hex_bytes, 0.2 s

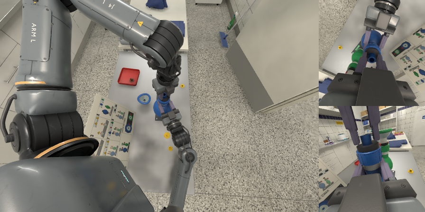R 23 554 257, -37 0 93, 93 0 37, 47. L 24 477 257, 0 100 0, -89 0 -46, 31. Base. Head 49 67. Camera 1507, 0 92 39, 100 0 0

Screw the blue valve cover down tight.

8008008008008008009C78008008008047FE2CFACE800800800800800
